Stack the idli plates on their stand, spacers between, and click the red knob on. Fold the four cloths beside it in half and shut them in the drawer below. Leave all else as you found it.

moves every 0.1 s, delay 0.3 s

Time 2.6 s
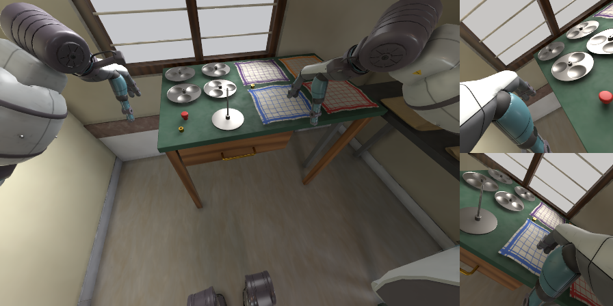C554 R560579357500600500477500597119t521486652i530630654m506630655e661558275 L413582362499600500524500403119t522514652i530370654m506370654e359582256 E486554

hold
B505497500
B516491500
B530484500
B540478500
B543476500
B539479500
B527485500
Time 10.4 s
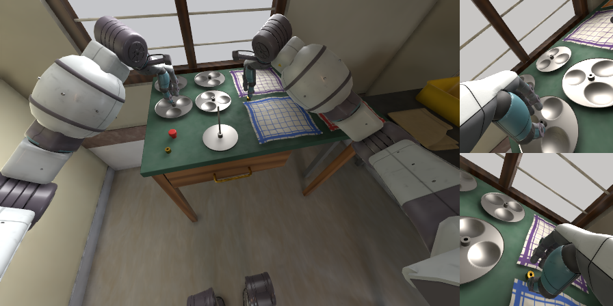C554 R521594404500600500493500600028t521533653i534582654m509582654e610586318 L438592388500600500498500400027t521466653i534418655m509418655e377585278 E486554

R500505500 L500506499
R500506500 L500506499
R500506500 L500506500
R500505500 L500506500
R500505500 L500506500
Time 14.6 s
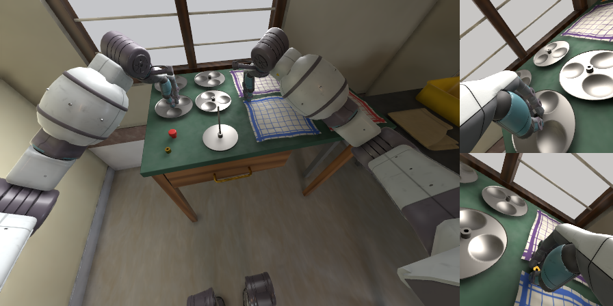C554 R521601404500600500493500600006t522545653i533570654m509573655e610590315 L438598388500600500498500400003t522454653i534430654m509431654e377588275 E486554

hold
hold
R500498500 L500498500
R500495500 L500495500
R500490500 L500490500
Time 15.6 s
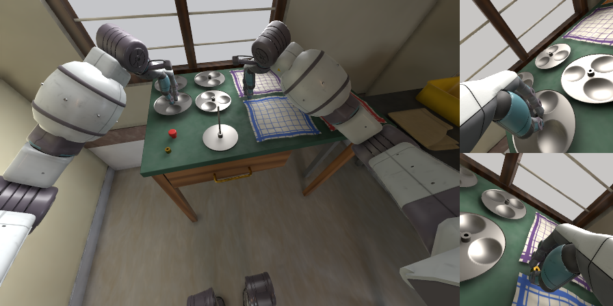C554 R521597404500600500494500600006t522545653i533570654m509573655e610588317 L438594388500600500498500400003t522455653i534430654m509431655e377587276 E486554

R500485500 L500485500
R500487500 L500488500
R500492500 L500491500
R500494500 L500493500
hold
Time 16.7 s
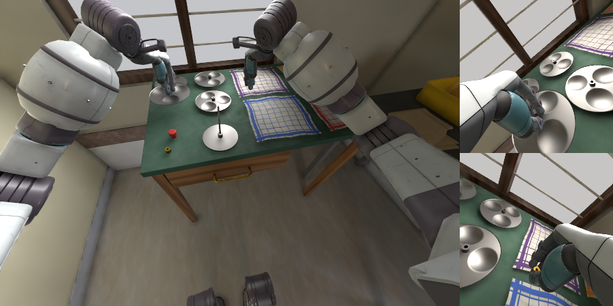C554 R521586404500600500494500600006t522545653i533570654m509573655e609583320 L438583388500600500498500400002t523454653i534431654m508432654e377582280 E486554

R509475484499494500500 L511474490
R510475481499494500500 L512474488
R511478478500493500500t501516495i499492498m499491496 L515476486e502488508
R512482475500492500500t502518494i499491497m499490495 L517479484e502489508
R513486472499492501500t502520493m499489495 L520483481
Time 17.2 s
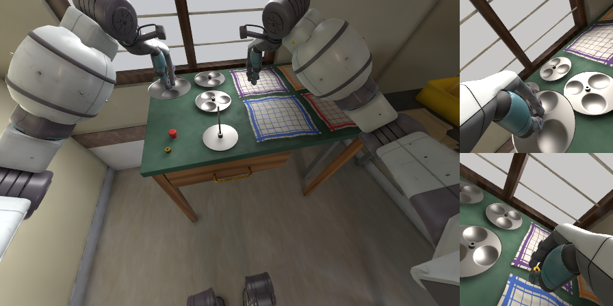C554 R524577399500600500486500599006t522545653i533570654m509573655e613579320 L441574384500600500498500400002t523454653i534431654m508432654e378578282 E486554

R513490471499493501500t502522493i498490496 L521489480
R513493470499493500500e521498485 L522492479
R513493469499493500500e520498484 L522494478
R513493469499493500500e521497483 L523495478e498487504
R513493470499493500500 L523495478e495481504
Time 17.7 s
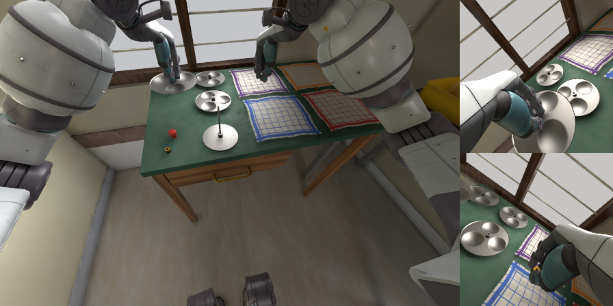C554 R530568385500600501473499596005t522545653i534569654m509573655e623575314 L451564375500600501498501400002t523454653i534431654m508432654e380574286 E486554

R513494470499492500500 L522494478e493476504
R513493471499493500500 L522495479e491472503
R512494473499494500500 L519495481e492472503
R509495477499495500500 L516496484e498482504
R506497484499496500500 L512497489e501489504
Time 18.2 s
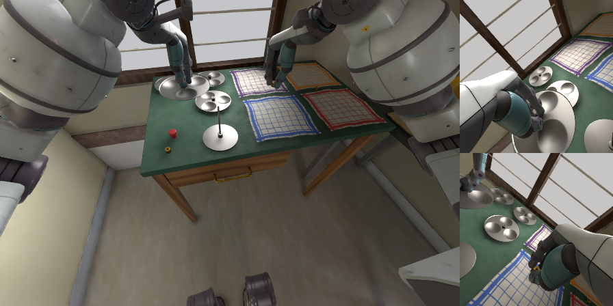C554 R537564369500600500460499591005t522546653i534569654m509573655e635574305 L463562363500600501498501400002t523453653i534431654m508432654e379568288 E486554

R505498490500497500500 L508498493e499490502
Rt501518494i498492497m500490496 L504499497e499493501
R501500499499500500500t501515495i498494498m500491497
hold
Li497512496m500509496
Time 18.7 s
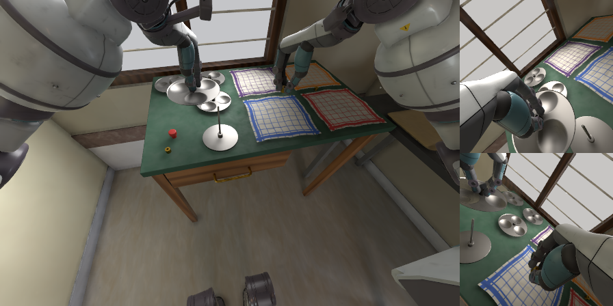C554 R541562358500600501452499588005t522546653i534569654m509573655e643571298 L471560356500600501498501400002t523453653i534431654m508432654e377558289 E486554

Rm499491496 L500500499
L502499498
L505499496
L510499494e500490503
L514500492e499482504
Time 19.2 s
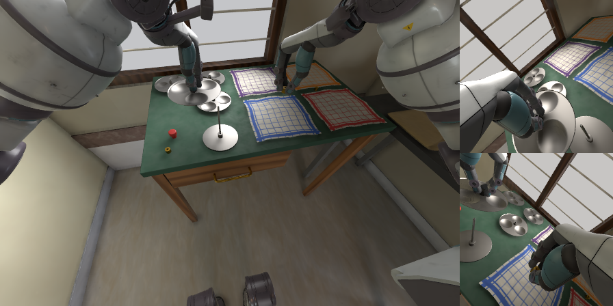C554 R542562358500600500452500588006t522545653i534570655m509573656e643571298 L471560356500600500498500400002t523454653i534431655m509432654e377558289 E486554

L515499490e504485506
L516499489e507493507
L517499489e506488507
L517500489e503481506
L517500488e504483506
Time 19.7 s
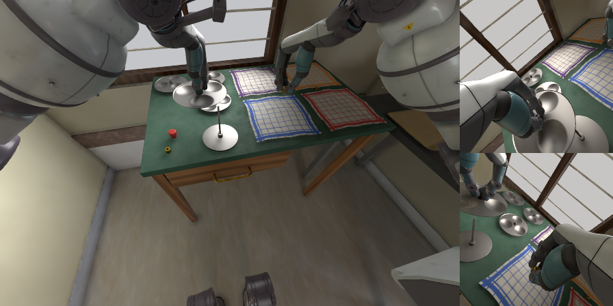C554 R542562358500600500452500588006t522546653i534570655m508573656e643571298 L477560352500600500498500400002t522454653i534431655m509431655e377553291 E486554

R500499499 L516499489e505484506
L514500491e504485505
L511502493e503488504
L507504495e502495502
L503504498e502500501
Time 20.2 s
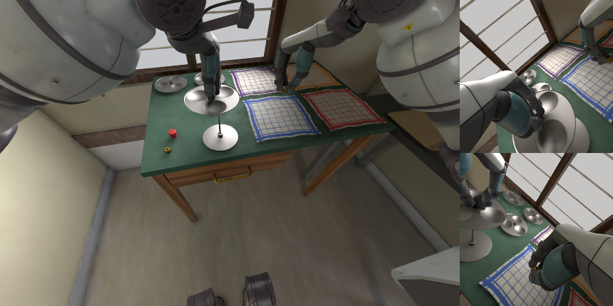C554 R542562357500600500452500588006t522546653i534570655m508573656e643571298 L486560346500600501498501400002t522454653i534431655m509431655e380545295 E486554

L501503500e500501500
L500502500
hold
R500500500
hold
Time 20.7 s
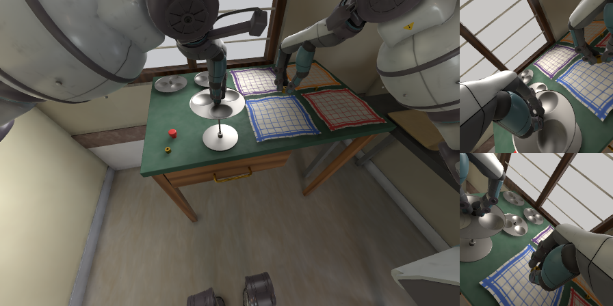C554 R542562357500600500452500588006t522546653i534570655m508573656e643570298 L489562344500600500498500400002t522454653i534431655m509431655e381543296 E486554

hold
L500500500
L500501500
L499503500501500500500
L499503500
L500503500502500500500
L500502501i497512494m500508496
L500503500
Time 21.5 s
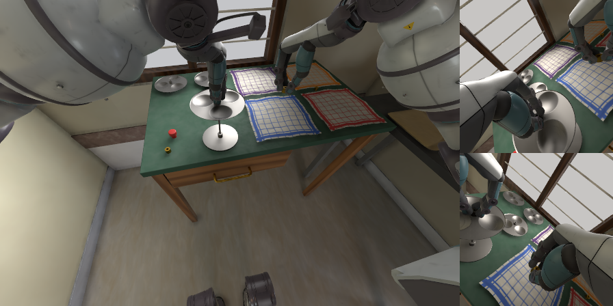C554 R542562357500600500452500588006t522546653i534570655m508573656e643570298 L489563344500600501498501400002t522454653i534431655m509431655e381543295 E486554

L500503500
L500503500
L500502500
L500502500
L500503500
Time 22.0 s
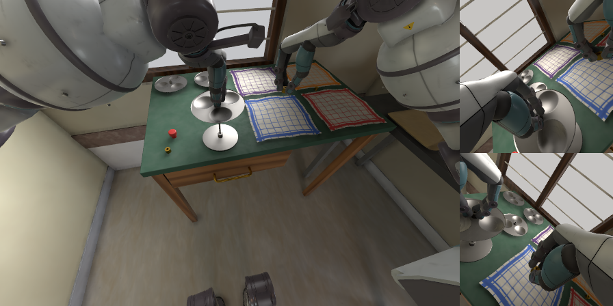C554 R542562357500600500452500588006t522546653i534570655m508573656e643570298 L489565344500600503498503400002t522454653i534431654m509431655e380544295 E486554

L500503500
L500503500
L500503500
L500503500
Rt500515495i498492497m500491496 L500503500
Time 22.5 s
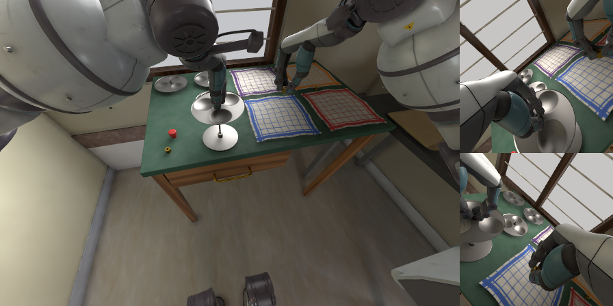C554 R542562357500600500452500588006t522546653i534570655m508573656e643570298 L489566344500600503498503400002t522454653i534431654m509431655e380545295 E486554

L500503499
L500503499
L500503500
L500503500
L500502500
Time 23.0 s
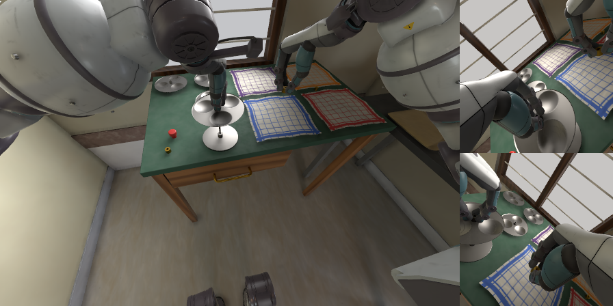C554 R542562357500600500452500588006t521545653i533570655m509573656e643570298 L489568344500600503498503400002t522454653i534431654m509431655e380547294 E486554

L500502500
hold
L500501500
hold
hold
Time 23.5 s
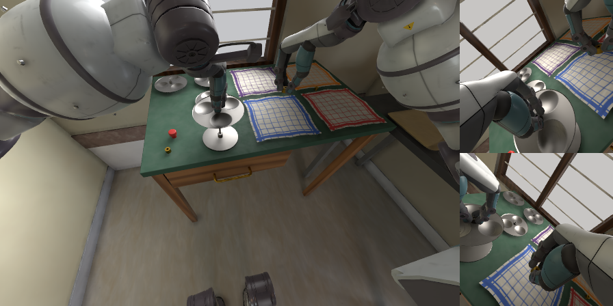C554 R542562357500600500452500588006t521545653i533570655m509573656e643570298 L489570344500600502498502400002t522454653i534431654m509431655e380548294 E486554

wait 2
L500500500
L500502500
L500504500
L500505500
L500505500
L500505499
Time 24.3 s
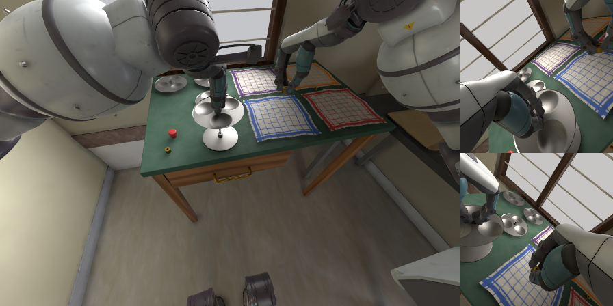C554 R542562357500600500452500588006t521545653i533570655m509573656e643570298 L489570344500600503498503400002t522454653i534431654m509431655e380548294 E486554

L500505499
L500505500
L500505500
L500505500
L500505500
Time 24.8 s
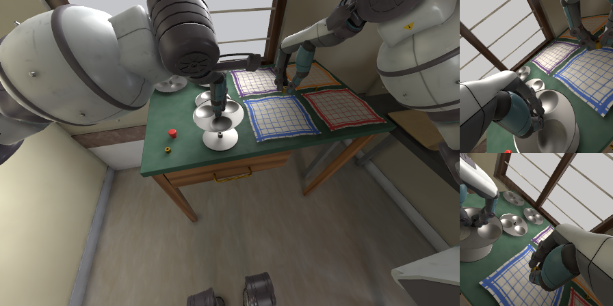C554 R542562357500600500452500588006t521545653i533570655m509573656e643570298 L489573344500600503498503400002t522454653i534431654m509431655e380550294 E486554

L500505500e499499499
L500505500
L500505500
L500506500
L500505500
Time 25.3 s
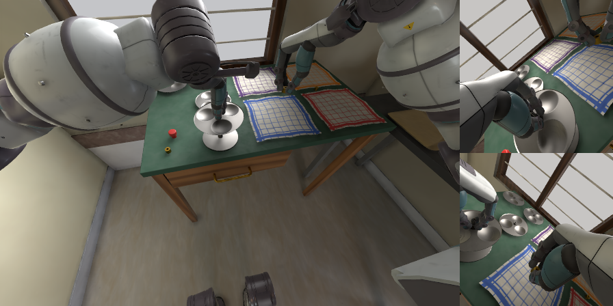C554 R542562357500600500452500588006t521545653i533570655m509573656e643571298 L489576344500600502498502400002t522454653i534431654m509431655e379552293 E486554

L500505500
L500505500
L500505500
L500505500
L500506500
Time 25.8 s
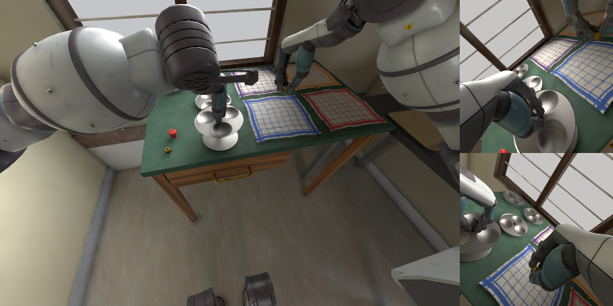C554 R542562357500600500452500588006t521545653i533570655m509573656e643571298 L489580344500600503498503400002t522454653i534431654m509431655e379553292 E486554

L500506500
L500505500
L500505500t502480493i496512496m499509496
L500505500
L500505500
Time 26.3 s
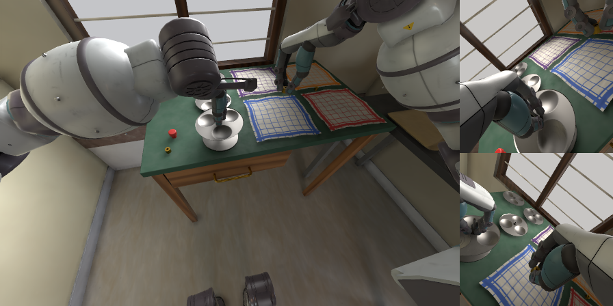C554 R542562357500600500452500588006t521545653i533570655m509573656e643571298 L489583344500600502498502400002t522454653i534431654m509431655e379555292 E486554

L500505500
L500506500
L500505500
Rt502515495 L500505500
L500505500
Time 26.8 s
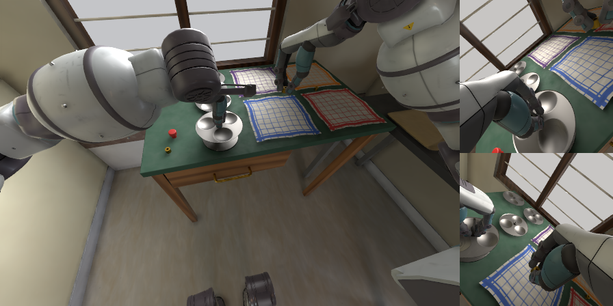C554 R542562357500600500452500588006t521545653i533570655m509573656e643571298 L489586345500600503498503400002t523454653i533430655m509432655e379557291 E486554

L499505500
L499505500e499499499
L500505500
L500504500
L500504500
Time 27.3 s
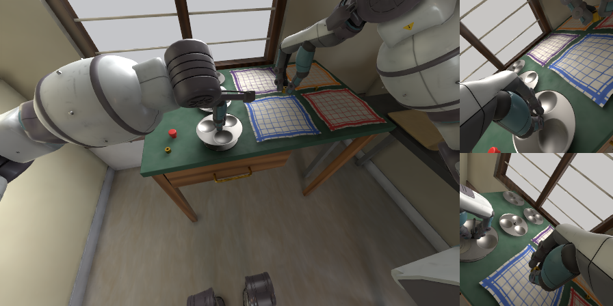C554 R542562357500600500452500588006t522545653i533570655m509573655e643571298 L489589344500600502498502400002t523454653i533430655m509432654e378559291 E486554

Lt500481493
L500501500
hold
hold
hold
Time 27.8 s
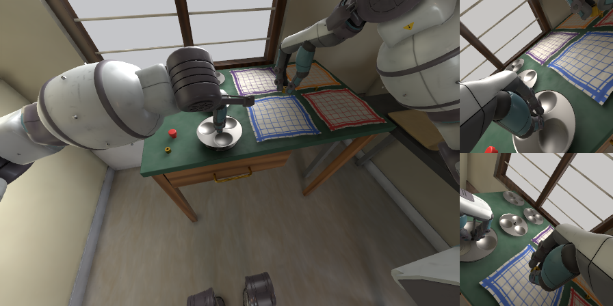C554 R542562357500600500452500588006t522545653i533570655m509573655e643570298 L489591344500600502498502400002t523454653i533430655m509432654e378559290 E486554

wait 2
L500500500
L500501500
hold
L500501500
L500501500t499481493m500507497
L499502500
hold
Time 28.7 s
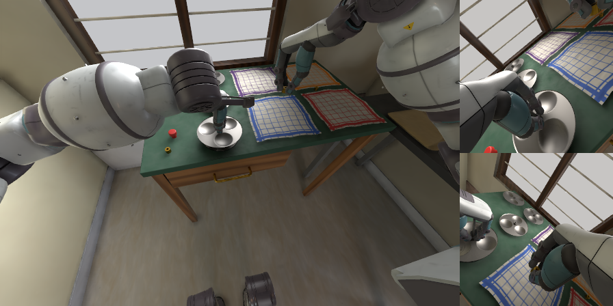C554 R542562357500600500452500588006t522545653i533570655m509573655e643570298 L489591344500600503498503400002t523454653i533430655m509432654e378560290 E486554

L500501500
L500501500
L500502500
hold
L500501500
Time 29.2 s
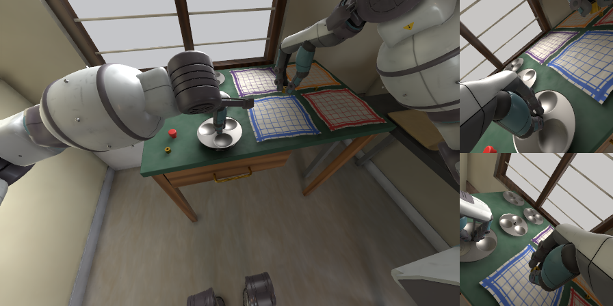C554 R542562357500600500452500588006t522545653i533570655m509573655e643571298 L489592344500600502498503400002t523454653i533430655m509431655e378560290 E486554

L500501500
L499502500
hold
L500501500
L500501501
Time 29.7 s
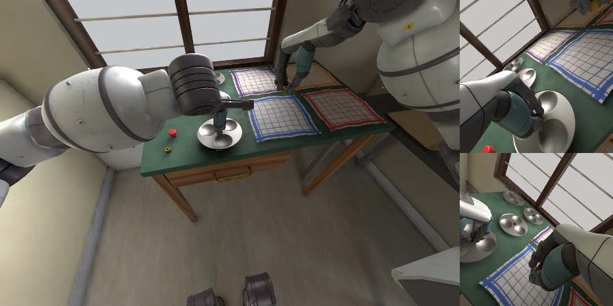C554 R542562357500600500452500588006t522545653i533570655m509573655e643571298 L489593344500600503498503400002t523454653i533430655m509431655e378561290 E486554

L500502500
hold
L500501500
L500501500
L500501500
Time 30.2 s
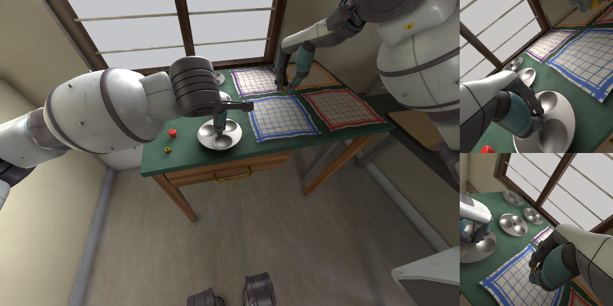C554 R542562357500600500452500588006t522545653i533570655m509573655e643570298 L489594344500600502498502400002t523454653i533430655m509431655e378561290 E486554

L500501500
L500501500
L500502500
hold
L499502500t499481493
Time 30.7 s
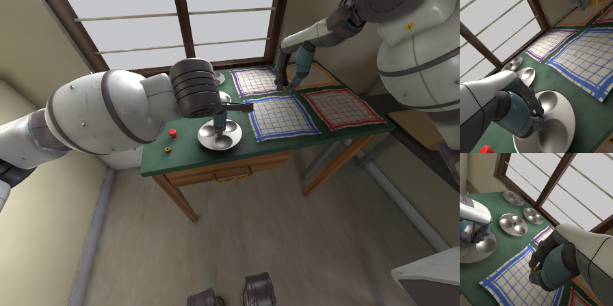C554 R542562357500600500452500588006t522545653i533570655m509573655e643570298 L489595345500600502498503400002t523454653i533430655m509431655e378562289 E486554

L500500500
hold
hold
hold
hold
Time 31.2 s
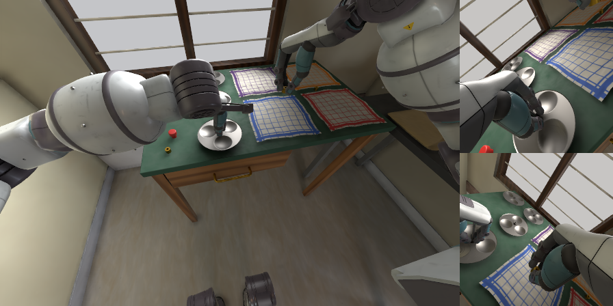C554 R542562357500600500452500588006t522545653i533570655m509573655e643571298 L489595345500600503498503400002t522454653i533430655m509431655e378562289 E486554

hold
Lt499491497i499507497m500504498
Lt500499500i500501500m500501500
Lt500501500i500499500m500499500
hold
Lt500500499i499499500m500499500
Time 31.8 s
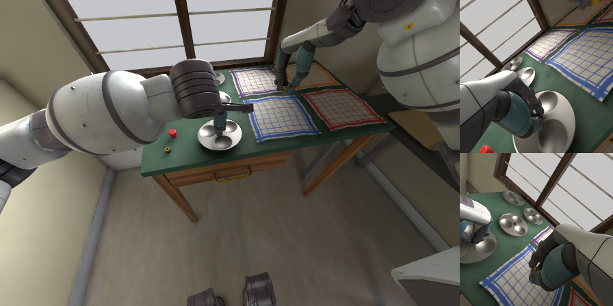C554 R542562357500600500452500588006t522545653i533570655m509573655e643571298 L489595345500600503498503400003t522454653i534430655m509431655e378562289 E486554

Lt500501500i499499500m500498500
Lt500504500i499495500m500494500
Lt499509500i500492499m500488499
Lt499512500i500488499m500485499
Lt499508500i501493500m500492500
